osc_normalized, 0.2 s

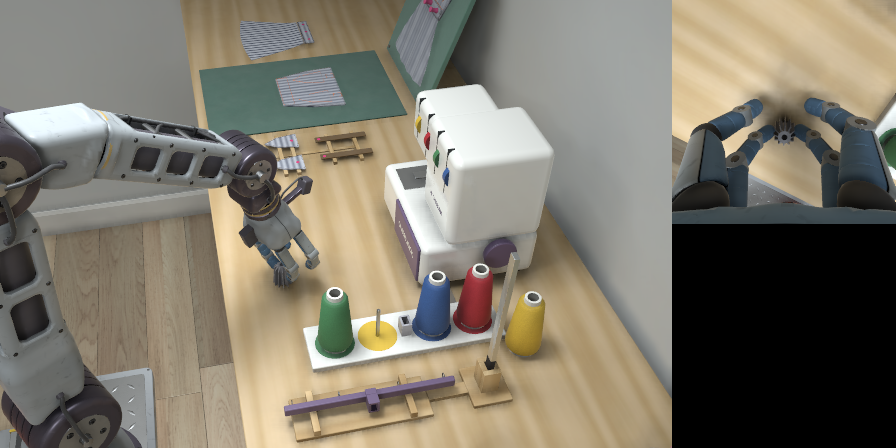R 676 217 43, 25 15 -96, 51 -86 0, 46, tips 18 -31 147, 18 31 146, -18 19 150, -18 -19 150. Camera 560 -707 944, 16 73 -66, 98 -21 -1

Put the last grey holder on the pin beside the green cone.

[0.130, -0.051, 0.132, -0.002, 0.003, -0.055, 0.27, 0.000, 0.000, 0.000, 0.000, 0.000, 0.000, 0.000, 0.000, 0.000, 0.000, 0.000, 0.000]
